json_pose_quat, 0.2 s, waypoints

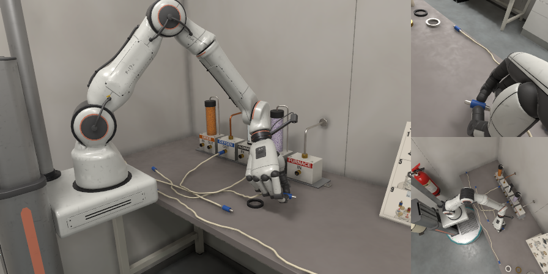R 496 -340 55, 27 -28 -92, -87 -49 -10, 0, tips 25 50 154, 26 79 156, 9 64 88, -15 61 79, -32 59 72. Base. Camera -276 -924 549, 60 75 -29, 77 -64 -5
{"arm": {"position": [0.496, -0.340, 0.055], "rotation": [0.054, 0.840, -0.505, 0.193], "gripper": 0.000, "thumb": [0.025, 0.050, 0.154], "index": [0.026, 0.079, 0.156], "middle": [0.009, 0.064, 0.088], "ring": [-0.015, 0.061, 0.079], "little": [-0.032, 0.059, 0.072]}, "base": [0.000, 0.000, 0.000]}

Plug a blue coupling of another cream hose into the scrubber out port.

{"arm": {"position": [0.516, -0.299, 0.059], "rotation": [0.013, 0.875, -0.444, 0.195], "thumb": [0.028, 0.076, 0.140], "index": [0.032, 0.054, 0.140], "middle": [0.009, 0.063, 0.089], "ring": [-0.015, 0.062, 0.079], "little": [-0.031, 0.059, 0.072]}}
